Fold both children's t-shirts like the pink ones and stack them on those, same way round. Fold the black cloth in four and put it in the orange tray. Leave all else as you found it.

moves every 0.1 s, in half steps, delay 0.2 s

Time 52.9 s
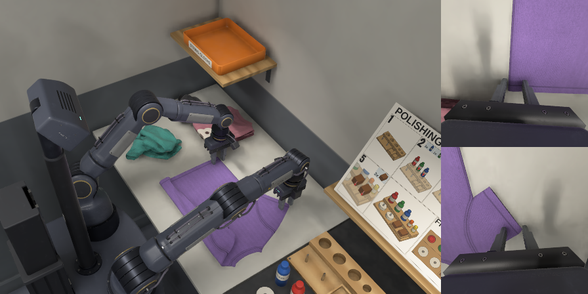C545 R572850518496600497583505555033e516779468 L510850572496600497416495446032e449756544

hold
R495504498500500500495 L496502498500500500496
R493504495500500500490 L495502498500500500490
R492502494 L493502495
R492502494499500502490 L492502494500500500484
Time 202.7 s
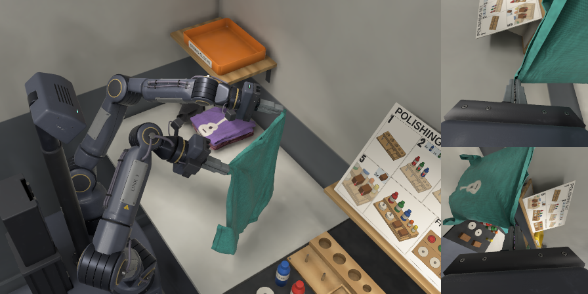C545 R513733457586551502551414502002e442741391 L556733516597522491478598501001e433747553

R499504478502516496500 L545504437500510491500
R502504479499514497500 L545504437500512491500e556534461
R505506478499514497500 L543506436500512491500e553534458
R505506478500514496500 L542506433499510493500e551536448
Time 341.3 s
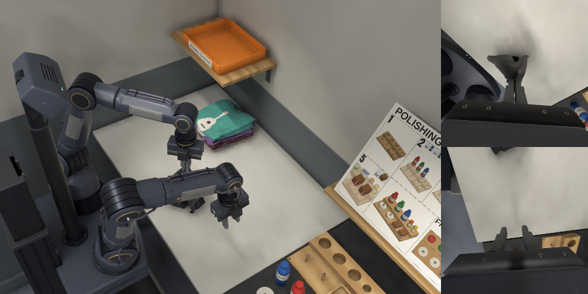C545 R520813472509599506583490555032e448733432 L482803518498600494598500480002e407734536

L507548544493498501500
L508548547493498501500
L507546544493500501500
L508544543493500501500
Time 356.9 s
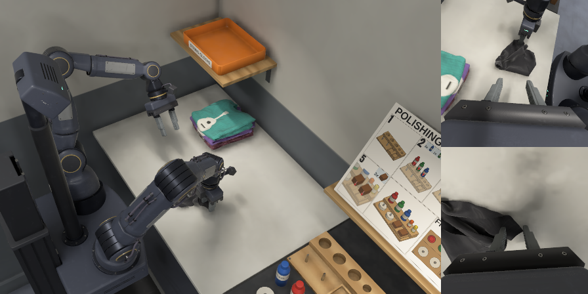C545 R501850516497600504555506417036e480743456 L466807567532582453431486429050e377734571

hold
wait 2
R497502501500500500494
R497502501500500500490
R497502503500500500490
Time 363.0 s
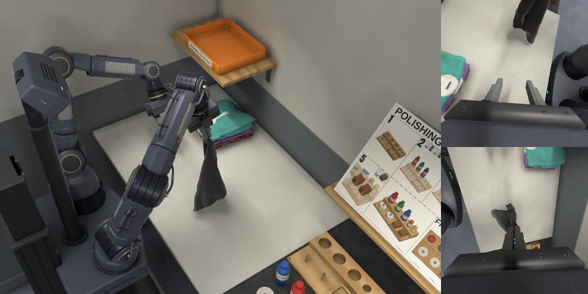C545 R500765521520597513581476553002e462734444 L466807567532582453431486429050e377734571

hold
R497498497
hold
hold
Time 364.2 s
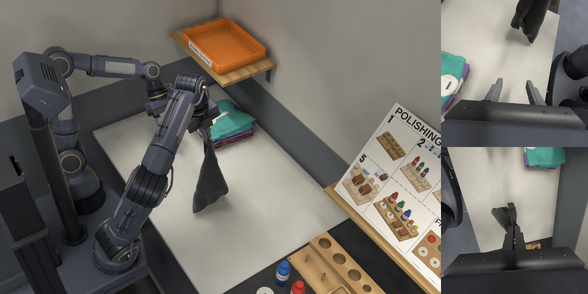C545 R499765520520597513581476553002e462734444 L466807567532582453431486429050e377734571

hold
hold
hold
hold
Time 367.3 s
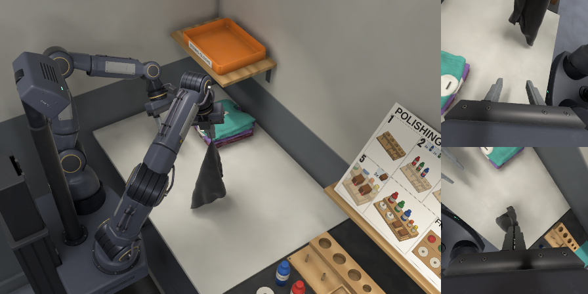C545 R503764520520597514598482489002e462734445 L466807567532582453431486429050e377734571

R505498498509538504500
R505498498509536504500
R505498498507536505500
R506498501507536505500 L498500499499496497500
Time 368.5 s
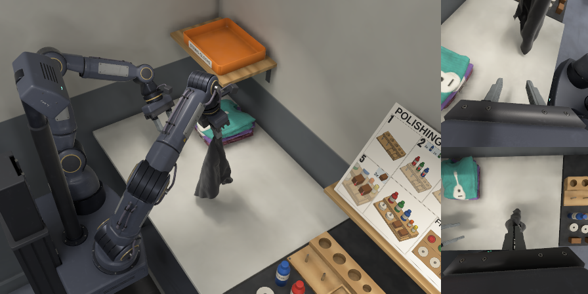C545 R508764520520597514557500418002e463734447 L466807566543579455438490422050e371733569

R505500498509536504500 L498498488499490493503
R505498498508536506500 L499496487500490491500
R506498501508536506500 L499496487500490491500
R507498499507538503500 L499496487499490493500
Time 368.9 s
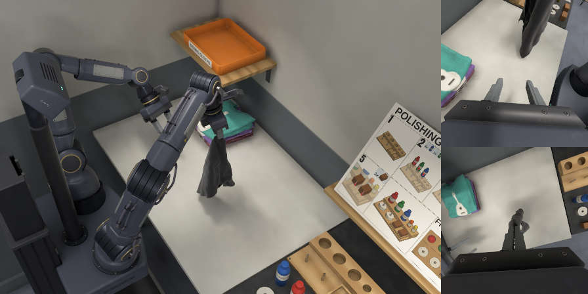C545 R510764520520597514530507405002e463734448 L466806564551575458443492418050e366733567

R505498498507538503500 L500498485499490493500
R505498498508538506500 L500498485500490491500
R505500498508536506500 L498496484500490491500
R505500498507536505500 L499496482499492493500
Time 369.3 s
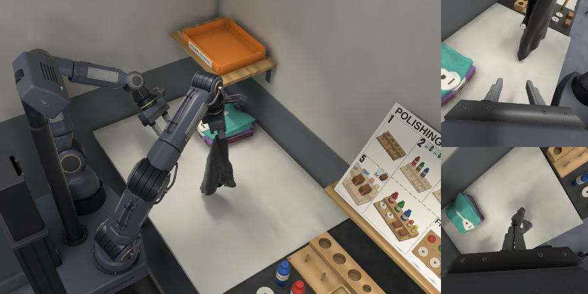C545 R511763520520597513505512401002e463734449 L466806562557572461449495414051e363733565

R504498500507536505500 L499496482499492493500
R506498501509538504500 L502498481499490493500
R505500498509538504500 L500496480499490493500
R506498496508538506500 L500496480500490491500
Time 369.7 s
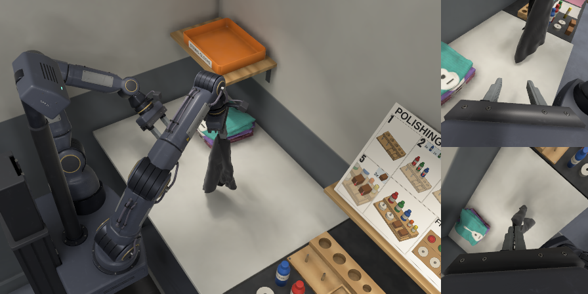C545 R513764520520597513478517404002e463734450 L466806558564569465454497411053e359733564

R505498498508536506500 L500496480500490491503
R505498498507536505500 L500496480499490493500
R505498498507538503500 L499496478499490493500
R504498500509538504500 L499496478499492493500
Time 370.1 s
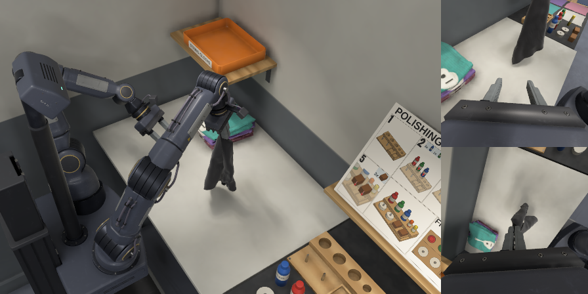C545 R515764520520597513452522415002e463734451 L467805554570564469461499408053e355734562

R505500498508536506500 L499496478500492491500
R507498499508536506500 L501496477500490491500
R505498498507534503500 L501496478499490493500
R501498498504522502500
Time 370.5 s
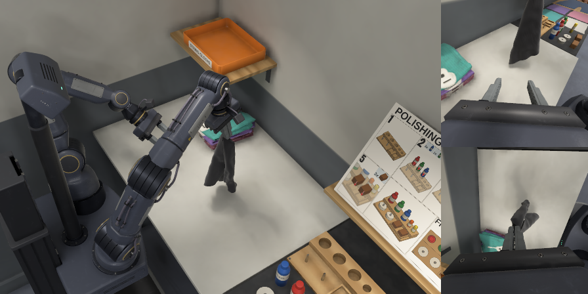C545 R516764520520597514430524433002e463734451 L467804550575560474467500406056e352735562

R498498499502508501500 L498498495
hold
hold
hold
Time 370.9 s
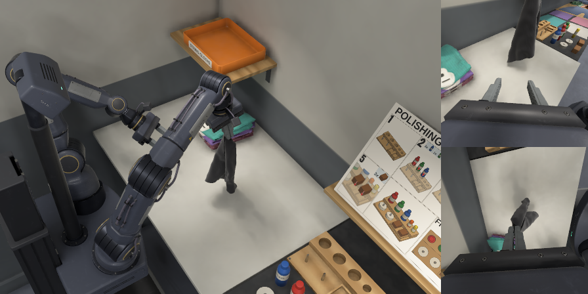C545 R517764520520597513419524446002e463734452 L467804547578558477471500404056e351735562

hold
hold
hold
hold
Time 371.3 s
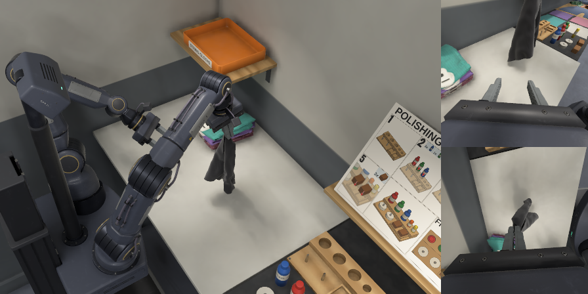C545 R517764520520597514419524446002e463734452 L467804547578558477471500404056e351735562

hold
hold
hold
hold
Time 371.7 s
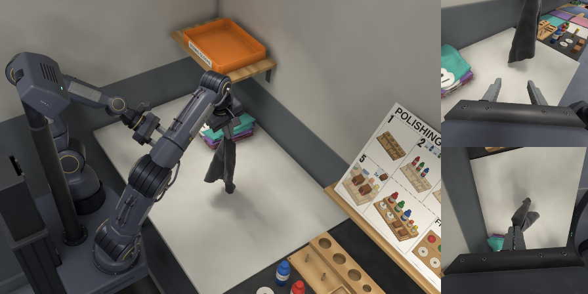C545 R517764520520597514419524446002e463734452 L467804547578558477471500404056e351735562

hold
hold
hold
hold
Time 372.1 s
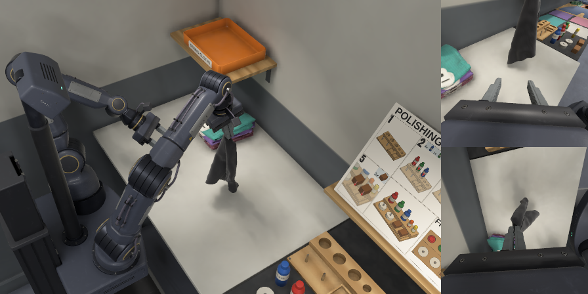C545 R517764520520597514419524446002e463734452 L467804547578558477471500404056e351735562

hold
hold
hold
hold
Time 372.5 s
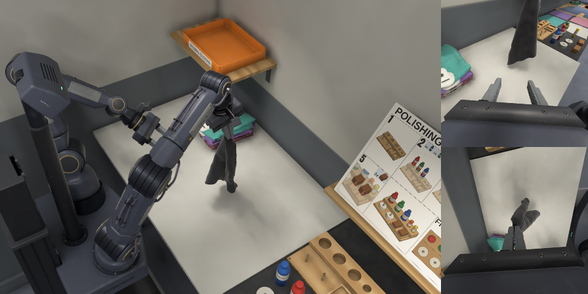C545 R517764520520597514419524446002e463734452 L467804547578558477471500404056e351735562

hold
hold
hold
hold
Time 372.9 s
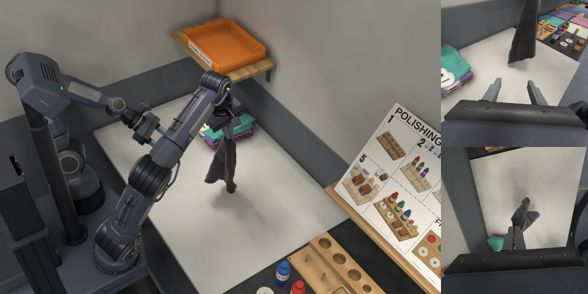C545 R517764520520597514419524446002e463734452 L467804547578558477471500404056e351735562

hold
hold
hold
hold
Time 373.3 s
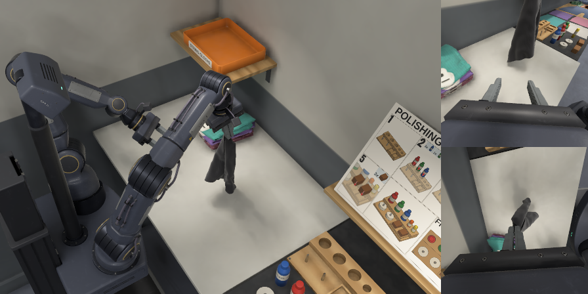C545 R517764520520597514419524446002e463734452 L467804547578558477471500404056e351735562

L506500487500494500500
L513500475500488500500
R499500497 L517500470500486500500
L516498474500490500500
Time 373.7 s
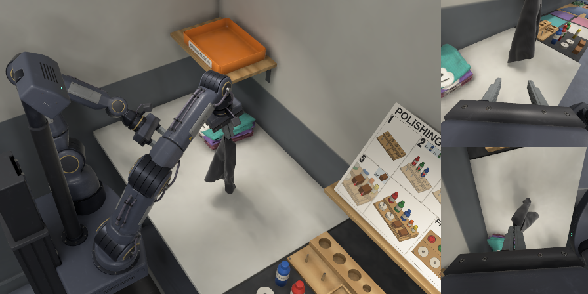C545 R517764520520597513419524446002e463734452 L468804546579558479474500403056e352735562

L511498481501492498500
L510496482501494498500
L507498483500494500500
L509498484498494499500e514496497
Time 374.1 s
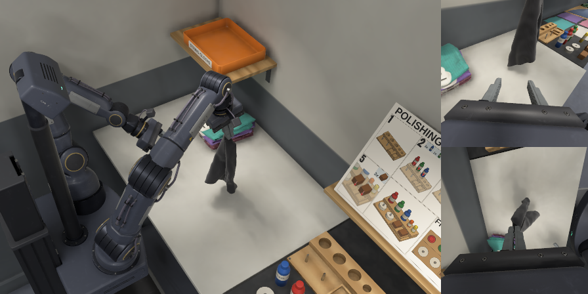C545 R517764520520597514419524446002e463734452 L471804541580558485481501402056e356733561

L508498486498494499500
L507498483498494499500
L511496481500490500503
L517498470500486500500
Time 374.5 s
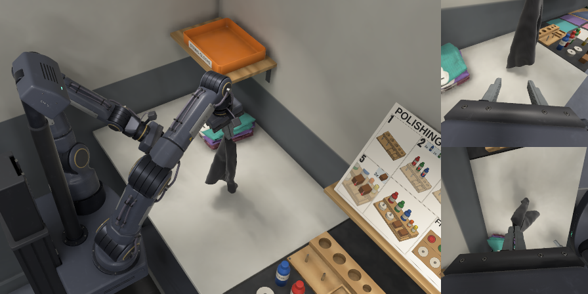C545 R517764520520597513419524446002e463734452 L473804538581557488485500401056e359732559

L525502463500484500500
L528504462500482500500
L527502464500480500500
L524502465500480500500
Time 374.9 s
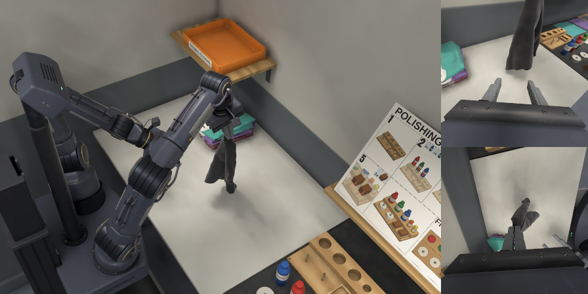C545 R517764520520597513419524446002e463734452 L478804532582557497496500400059e363729543

L523502466500480500500
L524502471500478500500
L518500478500482500500
L509500489501490498500e510508472
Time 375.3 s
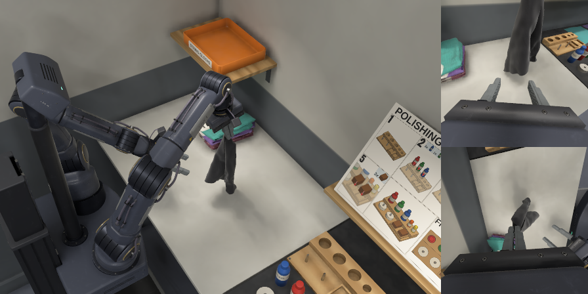C545 R517764520520597513419524446002e463734452 L484805525581558510511500401059e368731521

hold
L498498499500498500503
L506500492500492500500
L513500486500486500500
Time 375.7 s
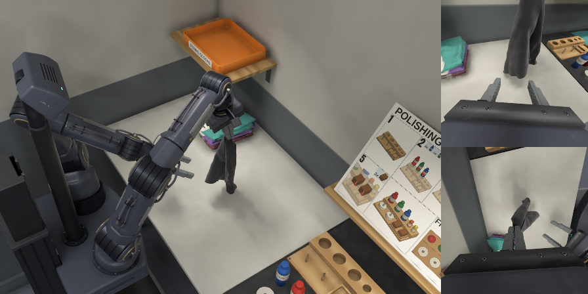C545 R517764520520597514419524446002e463734452 L486805523581557515519500402059e371733512

L509500489500488500500e513508480
L502500496e509496510
Le507490525
Le507488529
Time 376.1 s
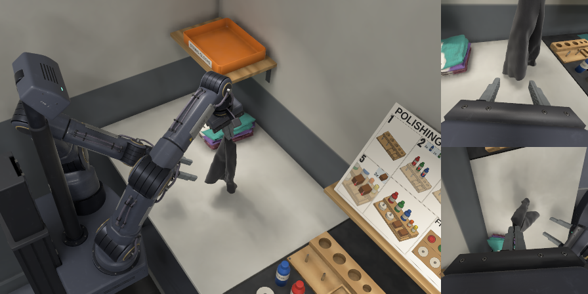C545 R517764520520597514419524446002e463734452 L488806520579557521526501403062e373735507

Le508488532
L502500496500494500500e513494515
L509500493500486500500e519504486
L515502491500486500500e521510472
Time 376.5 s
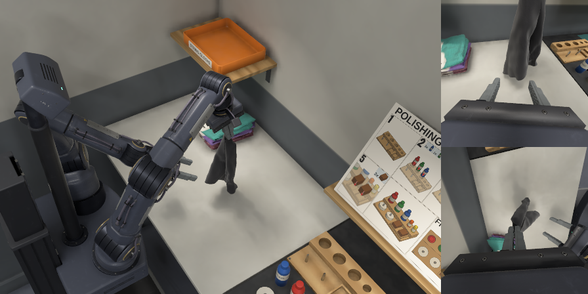C545 R517764520520597514419524446002e463734452 L488806521579558523527500404062e375732514

L517506492e520508478
L517510496e523506488
L520512500e528502495
L523514503e534502497
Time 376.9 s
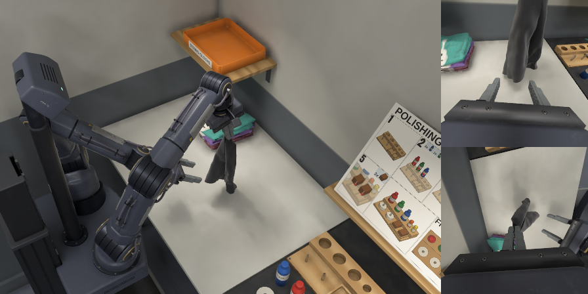C545 R517764520520597514419524446002e463734452 L492807519577558528534500406062e378734510

L526518505e536504498
L527520507e538506499
L528520510e539506500
L527522514e538508493
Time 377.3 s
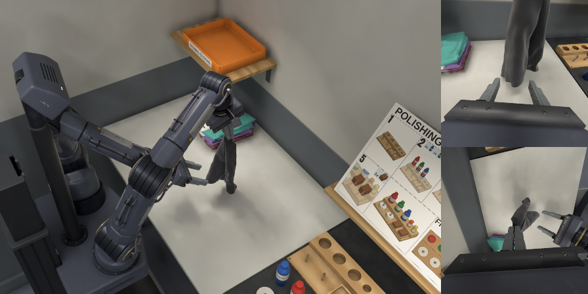C545 R517764520520597514419524446002e463734452 L497811520577558528533500406062e385735509

L526522516e536512487
L519516512e526510491
Le512504497
hold
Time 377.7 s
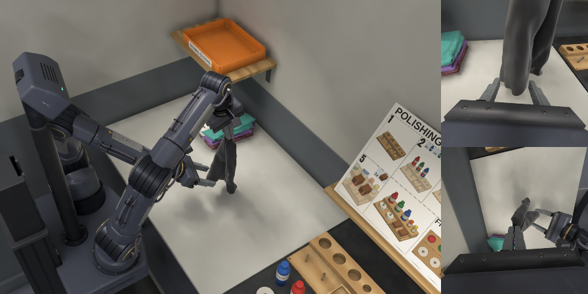C545 R517764520520597514419524446002e463734452 L504816523577558528533500406062e393736507

hold
L498500499501500498497
L502500501
L506498501500500500500
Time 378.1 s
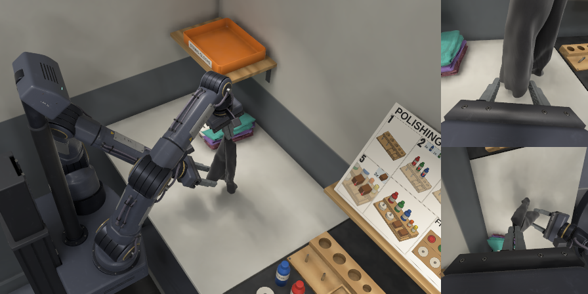C545 R517764520520597514419524446002e463734452 L504816523577558527533500406062e395737507

L506498501
L504498500
L502498501500500500485
hold
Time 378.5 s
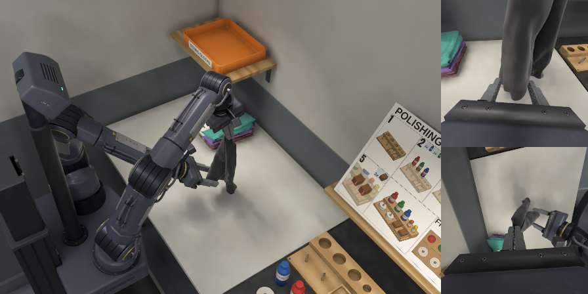C545 R517764520520597514419524446002e463734452 L506816523577557527533500406059e396737506

L499498502
hold
L498498499500500500489
L500498500
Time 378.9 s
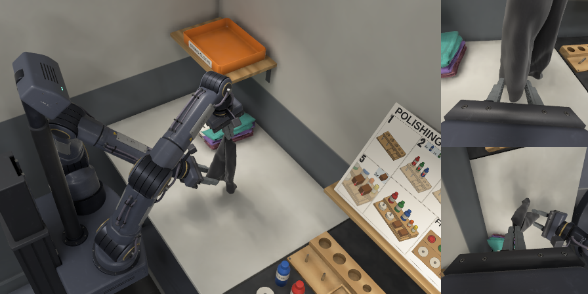C545 R517764520520597514419524446002e463734452 L506816523577558527533500406044e397737507

hold
hold
L496498500501500498490
L497498501
